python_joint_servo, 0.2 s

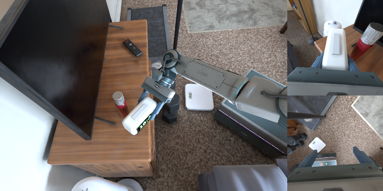R joints 47 0 67 0 -114 0, 724 -239 837, 0 0 -100, 0 -100 0, 110. L joints -16 71 94 15 -88 -74, 389 795 828, -5 82 -56, 100 6 -1, 58. Torso joints 683. Camera 160 956 1399, 42 -31 -85, -71 -70 -10
right.servo_j([0.824, 0.001, 1.164, 0.001, -1.988, -0.001])
right.gripper.move(0.110)
left.servo_j([-0.285, 1.234, 1.642, 0.253, -1.532, -1.286])
left.gripper.move(0.058)
torso.move(0.683)

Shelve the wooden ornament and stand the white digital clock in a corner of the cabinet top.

right.servo_j([0.824, 0.001, 1.166, 0.000, -1.989, -0.001])
left.servo_j([-0.352, 1.287, 1.497, 0.296, -1.306, -1.289])
left.gripper.move(0.048)
